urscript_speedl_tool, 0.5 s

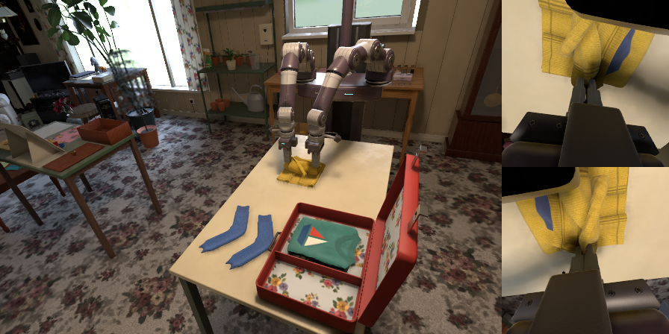R 97 695 1124, 0 100 0, -44 0 -90, 5. L 218 698 1067, 0 100 0, 45 0 89, 7. Base. Camera 770, -6 54 84, 99 11 0

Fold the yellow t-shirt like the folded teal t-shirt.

speedl(in_tool([0.001, -0.076, -0.094, 0.00, 0.00, 0.00]), a=5) # right
rq_move(246) # right
speedl(in_tool([0.000, 0.076, -0.094, 0.00, 0.00, 0.00]), a=5) # left
rq_move(244) # left
set_base([0.000, 0.000, 0.000])
